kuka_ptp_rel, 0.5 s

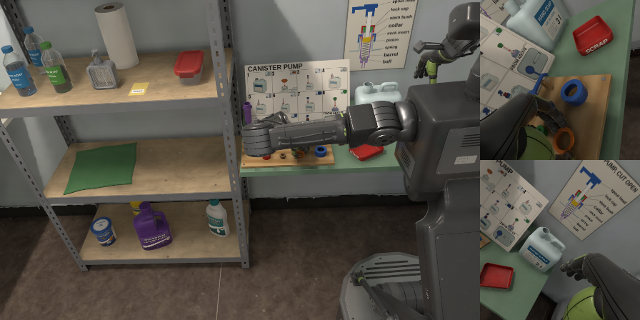R joints 126 15 -79 131 -84 98 -64, 280 3 1078, 0 0 -100, 100 0 0, 96, tips 15 -12 123, 21 106 124, 4 106 125, -13 107 122, -28 104 102. L joints 21 85 -49 104 107 -35 -49, 381 374 757, 1 0 -100, -66 75 0, 31, tips 15 -24 124, 24 -70 125, 6 -71 125, -10 -40 59, -21 -39 54. Torso joints 361. Base. Camera -790 558 1742, 76 3 -65, -3 -100 -9

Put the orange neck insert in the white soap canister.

R: PTP_REL {A1 0.00, A2 0.06, A3 0.01, A4 0.06, A5 0.01, A6 0.00, A7 0.01}
L: PTP_REL {A1 0.73, A2 1.14, A3 0.46, A4 1.87, A5 -1.43, A6 -0.19, A7 3.62}
L: GRIP(16.0)
L: SET_thumb({thumb_x 0.8, thumb_y -2.2, thumb_z -0.8})
L: SET_ring({ring_x -0.9, ring_y -1.6, ring_z -2.0})
L: SET_little({little_x -0.6, little_y -1.3, little_z -2.4})
